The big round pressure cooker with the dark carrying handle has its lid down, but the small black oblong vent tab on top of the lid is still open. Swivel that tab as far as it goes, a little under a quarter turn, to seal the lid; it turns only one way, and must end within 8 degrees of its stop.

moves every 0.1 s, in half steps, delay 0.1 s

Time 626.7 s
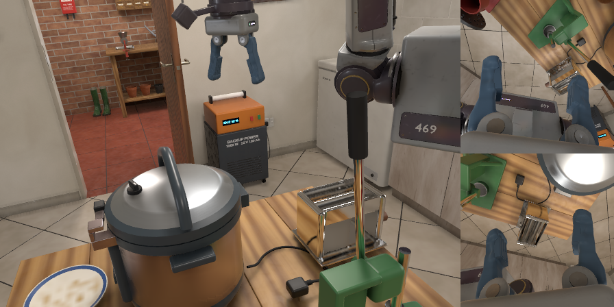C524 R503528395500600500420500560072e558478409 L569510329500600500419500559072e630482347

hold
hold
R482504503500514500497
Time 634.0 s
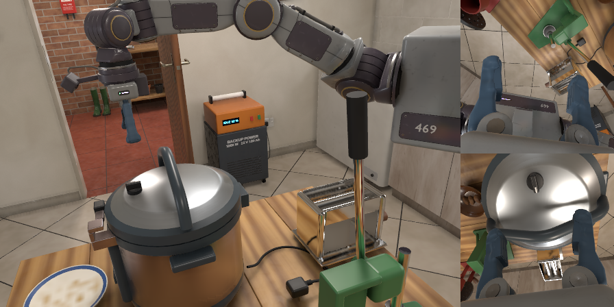C524 R452552405500600499464501593072e514503423 L569510329500600500419500559072e630482347

hold
hold
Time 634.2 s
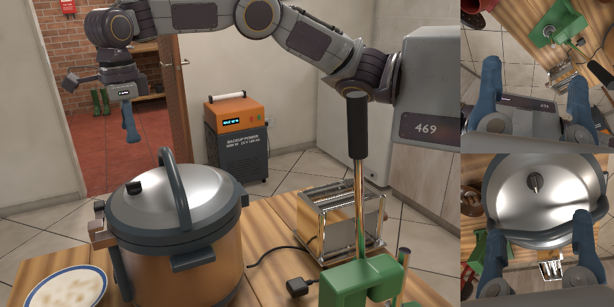C524 R452552405500600499464501593072e514503423 L569510329500600500419500559072e630482347

hold
hold
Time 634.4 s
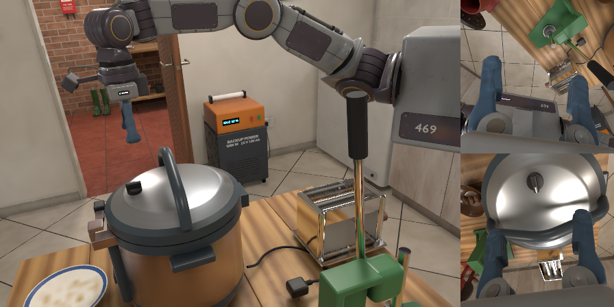C524 R452552405500600499464501593072e514503423 L569510329500600500419500559072e630482347

hold
hold
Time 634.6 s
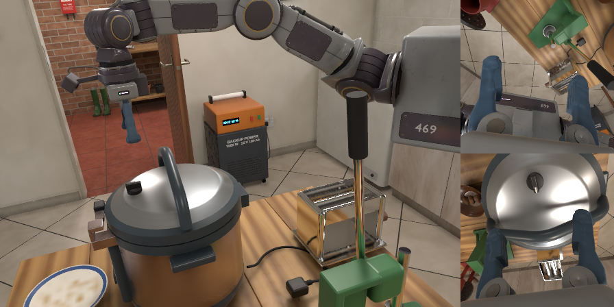C524 R452552405500600499464501593072e514503423 L569510329500600500419500559072e630482347

done
